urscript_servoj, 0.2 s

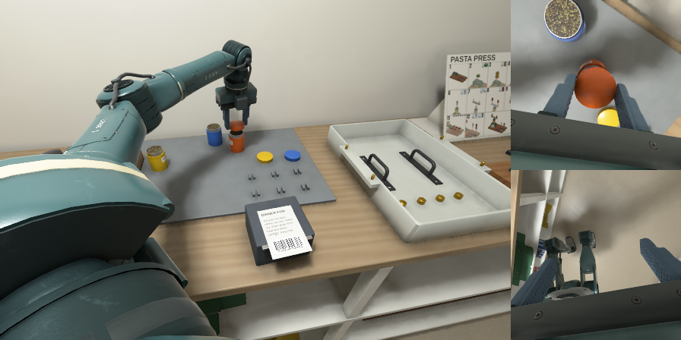R joints -17 141 42 88 -41 103 -150, 391 -279 400, 0 0 -100, 0 -100 0, 110. L joints 84 62 -75 58 -107 92 -115, 524 575 110, 7 17 -98, 94 -33 1, 51. Torso joints 318. Base. Head 45 39. Camera 90 60 457, 55 55 -63, 70 -71 0
servoj([-0.2887, 2.4576, 0.7326, 1.5341, -0.7170, 1.7931, -2.6095]) # right
rq_move(0) # right
servoj([1.4708, 1.0798, -1.3124, 1.0071, -1.8681, 1.5983, -2.0014]) # left
rq_move(137) # left
set_torso([0.318])
set_base([0.000, 0.000, 0.0000])
set_head([0.7789, 0.6794])

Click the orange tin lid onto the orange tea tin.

servoj([1.4636, 1.0843, -1.3124, 1.0131, -1.8659, 1.5920, -1.9998]) # left
rq_move(162) # left
set_base([0.000, 0.000, -0.0001])
